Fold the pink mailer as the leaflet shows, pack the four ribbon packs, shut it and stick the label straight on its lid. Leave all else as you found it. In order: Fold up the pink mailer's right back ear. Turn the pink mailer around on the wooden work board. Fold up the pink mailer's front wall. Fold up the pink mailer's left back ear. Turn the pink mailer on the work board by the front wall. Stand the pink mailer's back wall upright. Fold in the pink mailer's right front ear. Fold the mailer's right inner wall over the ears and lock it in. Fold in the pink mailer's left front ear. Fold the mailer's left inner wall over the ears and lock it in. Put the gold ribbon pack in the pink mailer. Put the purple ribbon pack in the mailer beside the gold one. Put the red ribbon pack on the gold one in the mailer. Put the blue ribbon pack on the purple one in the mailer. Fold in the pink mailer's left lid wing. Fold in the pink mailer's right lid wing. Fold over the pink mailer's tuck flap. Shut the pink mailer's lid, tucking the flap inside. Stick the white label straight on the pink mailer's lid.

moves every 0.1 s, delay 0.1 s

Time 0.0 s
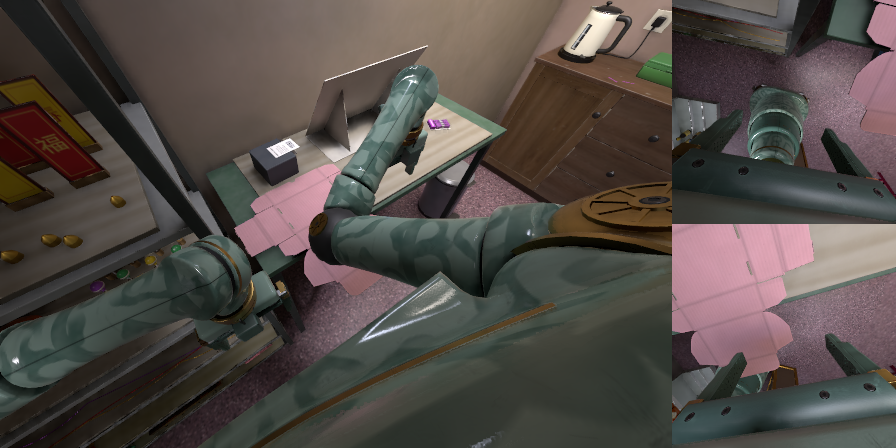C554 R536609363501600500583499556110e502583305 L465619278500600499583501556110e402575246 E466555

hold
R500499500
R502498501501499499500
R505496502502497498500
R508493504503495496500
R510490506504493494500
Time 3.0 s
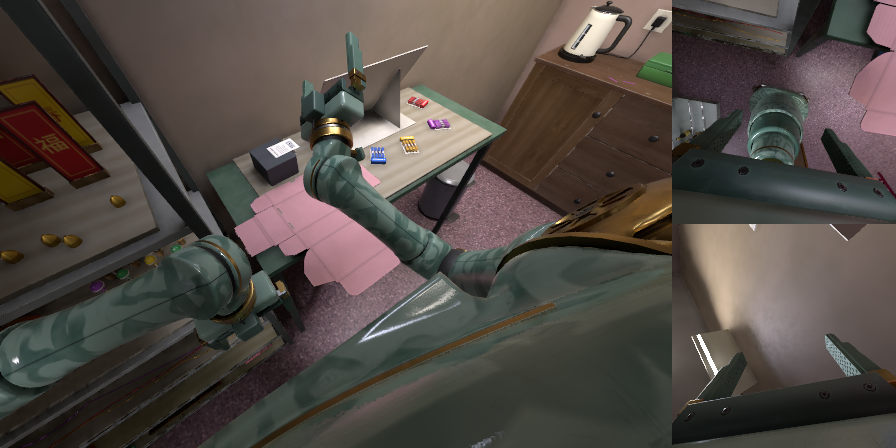C554 R494545371489457590440575528110e558606300 L465619279500600499583501556110e402575246 E466555

R428509460527477465500e514491513
R430518455526475467500e511489517
R436525451525474468500e509487520
R444532450524472469500e508485523
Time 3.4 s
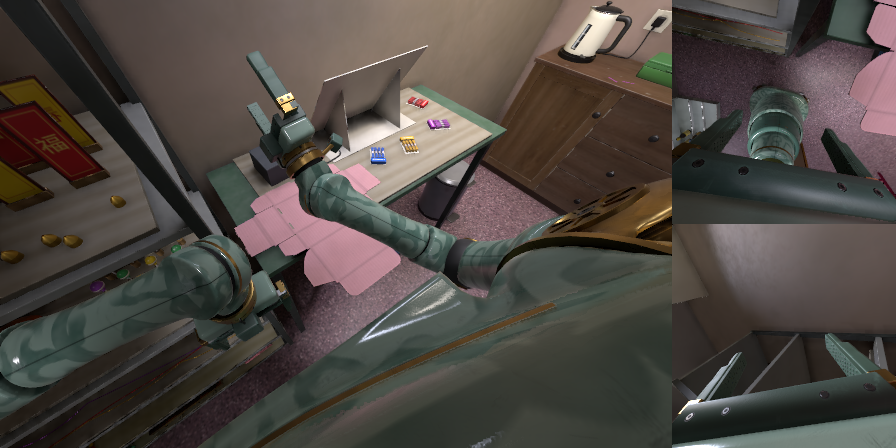C554 R463550355438447558471584546110e562603305 L465619279500600499583501556110e402575246 E466555

R454537451521471470500e506481526
R465541455519472471500e504479529
R476544460518472471500e502476530
R486547468516474470500e501474530
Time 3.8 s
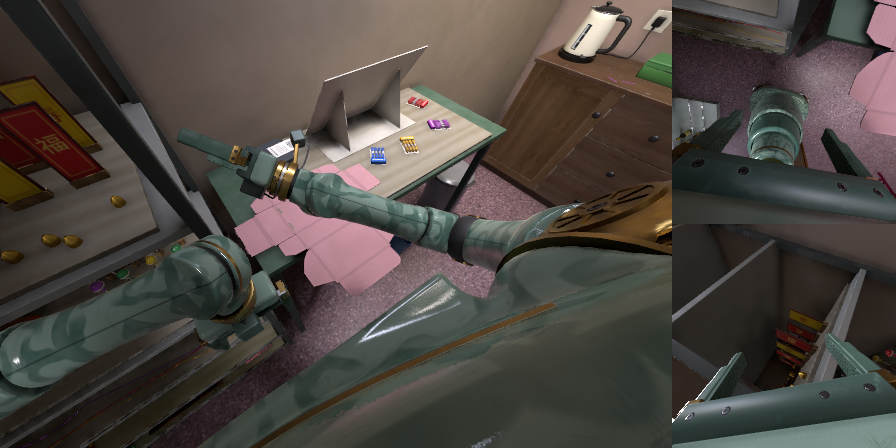C554 R443566334405471512485576563110e564597314 L465619279500600499583501556110e402575246 E466555

R497545475515477470500e500472529
R506553474517477467500e500472526
R514557471521477467500 L499499496
R499496494500501501500 L500498495 B500500500
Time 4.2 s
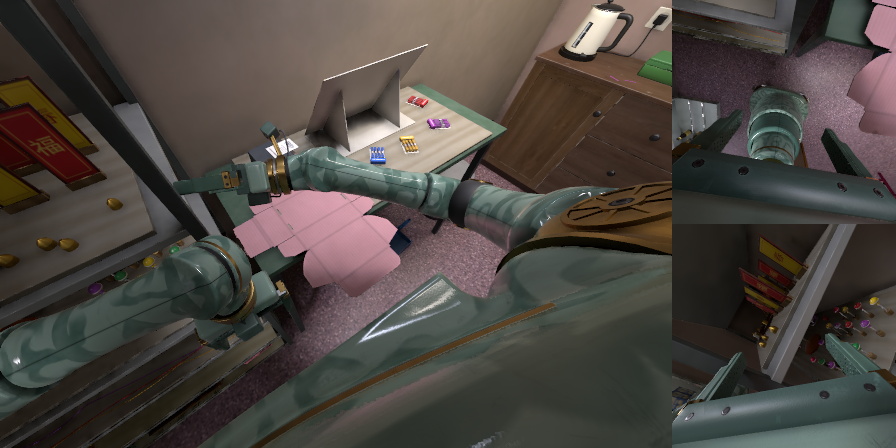C555 R440581327403510480493572569110e564585325 L465619278500600499583501556110e402575244 E466555

R498490494500504507500
hold
R500499497508496499500
hold
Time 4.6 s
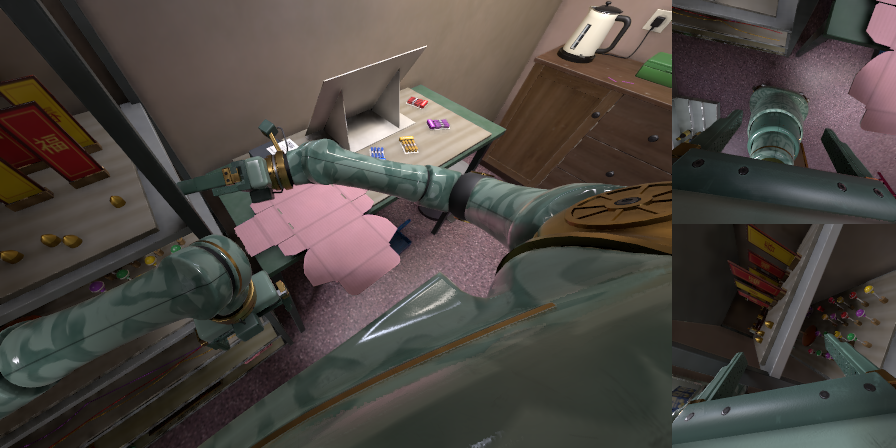C554 R441581329403513480496575567108e564584328 L465619279500600499583501556110e402575247 E466555

R501499495504499500481 L501499498500500500460
R510497500504499499500 L499497498
R522494507504498499500 L497495499
R529497513508495494500 L496493499
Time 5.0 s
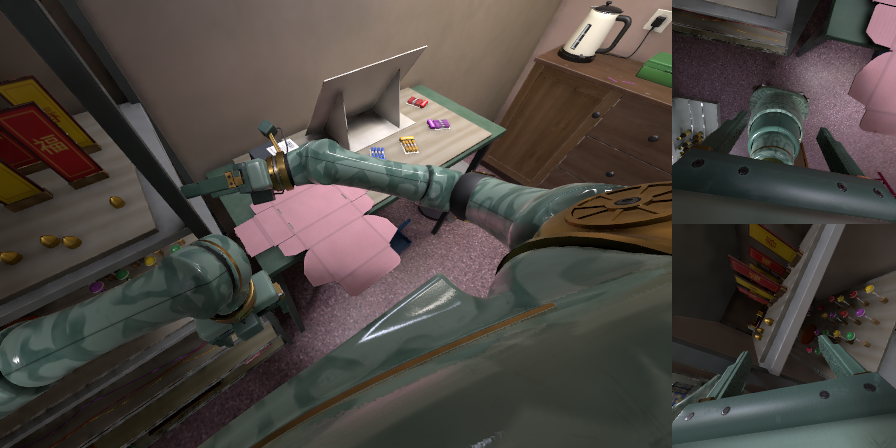C554 R442581328403514479495572569091e566584328 L465618279500600499583501556081e402574246 E466555

R532505511513490485500 L497493500
R529511508517488479500 L496493500
R525515505518487477500 L495492499
R523517504518487477500 L495492499
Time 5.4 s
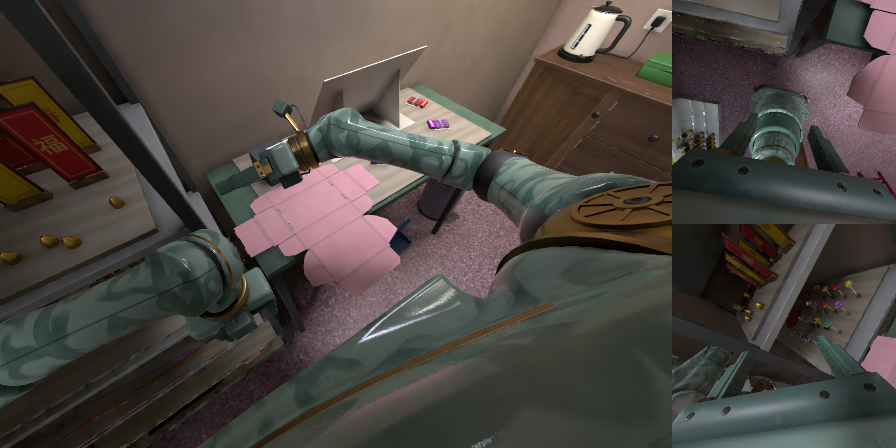C554 R455582332411535472499560580091e573573332 L463616279500600499583501556070e400572246 E466555

R523517505518487477500 L496493499
R524517506518487476500 L496493499
R524516506518487476500 L496492499
R524515506518487477500 L496492499
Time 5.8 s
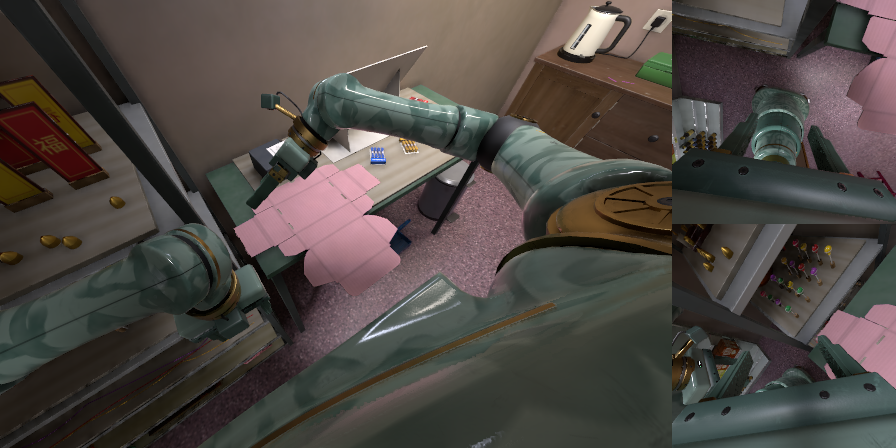C554 R465590335435570471500538593091e571562338 L462612278500600499583501556070e398569246 E466555

R525514506518487477500 L496493499
R525514507518487477500 L496493500
R525513508518487477500 L496493500e497497498
R524512508518487477500 L496493499
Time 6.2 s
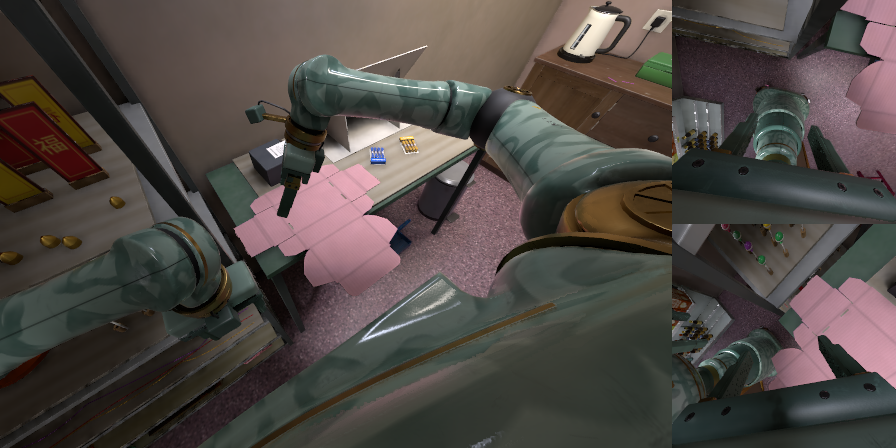C554 R476596338467593483490514598091e565554342 L460609278500600499583501556070e397566246 E466555

R523511507517488477500 L496493499
R516508505512491484500 L497494500
R507503502506496492500
R503501500
